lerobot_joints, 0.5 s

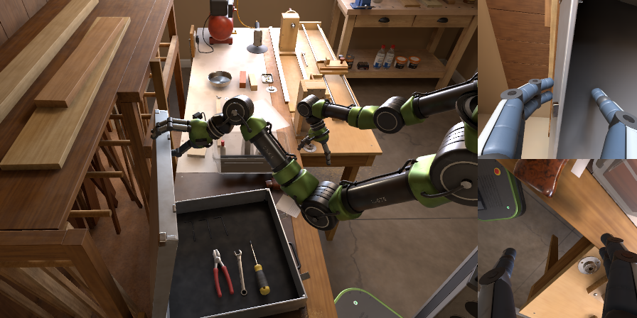R joints 0 39 37 0 -116 0, 600 -221 85, 0 0 -100, 100 0 0, 126, tips 0 -75 146, 12 74 147, -12 74 147. L joints 6 31 97 -33 -89 34, 739 452 507, 62 79 -1, -1 0 -100, 59, tips 0 63 145, 12 -14 147, -12 -14 147. Torso joints 816. Camera 98 817 1108, 49 -53 -69, -73 -69 1
{"right_j1.pos": 0.0, "right_j2.pos": 38.9, "right_j3.pos": 36.9, "right_j4.pos": 0.0, "right_j5.pos": -115.8, "right_j6.pos": 0.0, "right_grip.pos": 100, "right_thumb_x.pos": 0.0, "right_thumb_y.pos": -74.8, "right_thumb_z.pos": 145.6, "right_index_x.pos": 11.5, "right_index_y.pos": 73.6, "right_index_z.pos": 146.7, "right_middle_x.pos": -11.5, "right_middle_y.pos": 73.6, "right_middle_z.pos": 146.7, "left_j1.pos": 6.2, "left_j2.pos": 31.4, "left_j3.pos": 97.0, "left_j4.pos": -33.0, "left_j5.pos": -89.1, "left_j6.pos": 34.0, "left_grip.pos": 47, "left_thumb_x.pos": 0.0, "left_thumb_y.pos": 62.5, "left_thumb_z.pos": 145.2, "left_index_x.pos": 11.5, "left_index_y.pos": -13.9, "left_index_z.pos": 146.7, "left_middle_x.pos": -11.5, "left_middle_y.pos": -13.7, "left_middle_z.pos": 146.6, "t1.pos": 816.2}

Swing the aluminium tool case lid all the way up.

{"right_j1.pos": 0.0, "right_j2.pos": 38.9, "right_j3.pos": 37.1, "right_j4.pos": 0.0, "right_j5.pos": -115.9, "right_j6.pos": 0.0, "right_grip.pos": 100, "right_thumb_x.pos": 0.0, "right_thumb_y.pos": -74.8, "right_thumb_z.pos": 145.6, "right_index_x.pos": 11.5, "right_index_y.pos": 73.6, "right_index_z.pos": 146.8, "right_middle_x.pos": -11.5, "right_middle_y.pos": 73.6, "right_middle_z.pos": 146.8, "left_j1.pos": 12.2, "left_j2.pos": 40.0, "left_j3.pos": 81.8, "left_j4.pos": -29.4, "left_j5.pos": -80.7, "left_j6.pos": 33.2, "left_grip.pos": 34, "left_thumb_x.pos": 0.0, "left_thumb_y.pos": 50.8, "left_thumb_z.pos": 146.4, "left_index_x.pos": 11.5, "left_index_y.pos": -7.1, "left_index_z.pos": 144.0, "left_middle_x.pos": -11.5, "left_middle_y.pos": -7.1, "left_middle_z.pos": 144.0, "t1.pos": 816.1}
